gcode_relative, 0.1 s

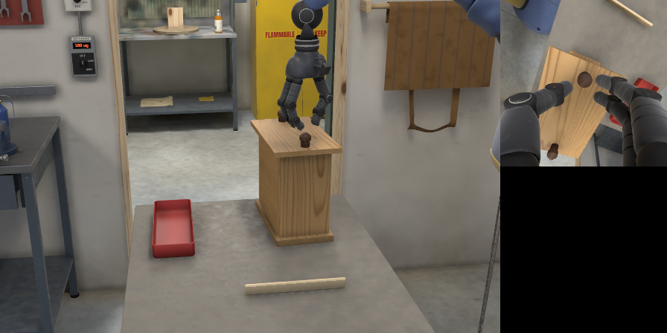R 653 -96 345, -1 2 -100, 83 56 0, 34, tips 0 -29 176, 15 28 178, -15 28 178. Base. Camera 668 1509 797, 8 -94 -34, -100 -8 -1

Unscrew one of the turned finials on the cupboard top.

G91 G1 X-1.0 Y-0.4 Z-8.9 A0.0 B0.1 C-3.7 S34.7
